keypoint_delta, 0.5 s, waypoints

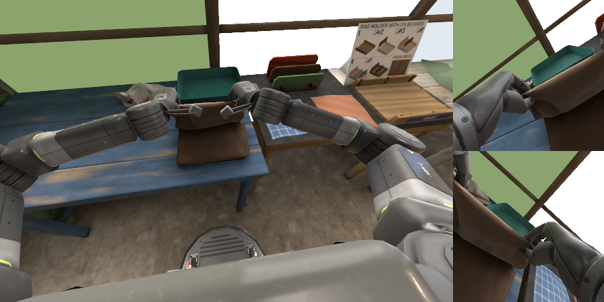R 39 375 454, -13 91 40, -27 -42 86, 2, tips 21 43 122, 28 61 126, 4 60 125, -13 54 122, -28 55 109. L -168 374 425, 1 90 44, 15 43 -89, 1, tips 19 -43 123, 20 -61 126, 5 -58 126, -12 -51 120, -28 -53 109. Base. Head -8 52. Camera 1335, 1 83 56, 100 -1 0

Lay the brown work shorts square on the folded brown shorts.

R515591404493480542496478531t499532481i491476489m500489495r500500499l500500500 L513592404494478542496477531t502465479i500526489m500512494r501502499l500499500 B500500500 E499500
